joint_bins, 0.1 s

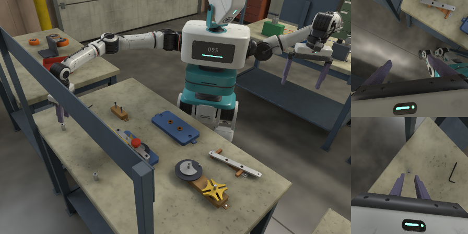R joints 98 59 -108 45 90 -84 -101, 502 -645 81, -2 -19 -98, -100 7 1, 36. L joints 15 119 13 113 128 -102 27, 296 393 313, 0 0 -100, 0 -100 0, 128. Torso joints 374. Base. Camera 1364 60 862, -78 -15 -61, -21 98 3

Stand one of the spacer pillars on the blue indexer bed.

126 126 128 126 127 130 131 71 128 128 128 128 128 128 128 255 128 128 128 128
